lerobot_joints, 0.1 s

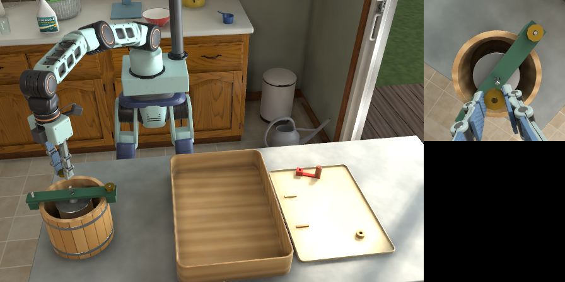R joints 27 63 24 29 -21 90 -158, 668 -247 284, 0 0 -100, 62 78 0, 27. Torso joints 439. Base. Camera 1632 45 1092, -78 11 -61, 14 99 0
{"j1.pos": 27.1, "j2.pos": 63.0, "j3.pos": 23.9, "j4.pos": 28.7, "j5.pos": -20.9, "j6.pos": 90.4, "j7.pos": -157.5, "grip.pos": 20, "t1.pos": 439.0, "forward.pos": 0.0, "left.pos": 0.0, "turn_left.pos": 0.0}

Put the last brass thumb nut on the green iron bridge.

{"j1.pos": 27.2, "j2.pos": 62.6, "j3.pos": 23.9, "j4.pos": 29.3, "j5.pos": -20.9, "j6.pos": 90.1, "j7.pos": -157.4, "grip.pos": 1, "t1.pos": 439.0, "forward.pos": 0.1, "left.pos": -29.2, "turn_left.pos": 0.0}
